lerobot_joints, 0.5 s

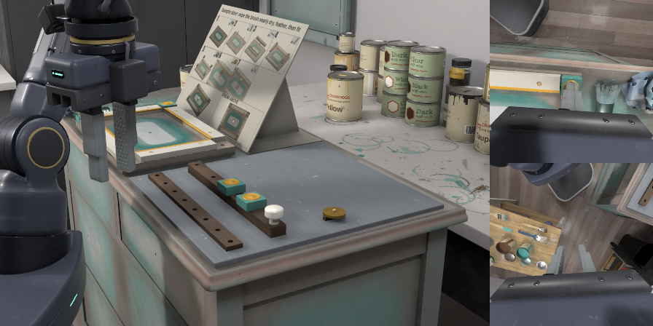R joints -12 2 13 91 -19 96 55, 353 -184 237, 0 0 -100, 50 86 0, 26. L joints 55 19 -61 84 26 69 -83, -17 652 50, 0 0 -100, -58 81 0, 0. Torso joints 572. Base. Camera 587 -814 480, -14 93 -35, 99 14 -1
{"right_j1.pos": -12.1, "right_j2.pos": 1.9, "right_j3.pos": 13.2, "right_j4.pos": 91.4, "right_j5.pos": -18.6, "right_j6.pos": 95.5, "right_j7.pos": 55.2, "right_grip.pos": 24, "left_j1.pos": 55.5, "left_j2.pos": 18.5, "left_j3.pos": -61.3, "left_j4.pos": 84.0, "left_j5.pos": 25.6, "left_j6.pos": 68.9, "left_j7.pos": -82.6, "left_grip.pos": 0, "t1.pos": 571.6, "forward.pos": 0.0, "left.pos": 0.0, "turn_left.pos": 0.0}

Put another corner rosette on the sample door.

{"right_j1.pos": -12.1, "right_j2.pos": 1.9, "right_j3.pos": 13.2, "right_j4.pos": 91.4, "right_j5.pos": -18.6, "right_j6.pos": 95.7, "right_j7.pos": 55.2, "right_grip.pos": 24, "left_j1.pos": 32.2, "left_j2.pos": 1.7, "left_j3.pos": -64.7, "left_j4.pos": 93.3, "left_j5.pos": 4.0, "left_j6.pos": 66.0, "left_j7.pos": -61.8, "left_grip.pos": 0, "t1.pos": 571.4, "forward.pos": 0.0, "left.pos": -0.1, "turn_left.pos": 0.0}
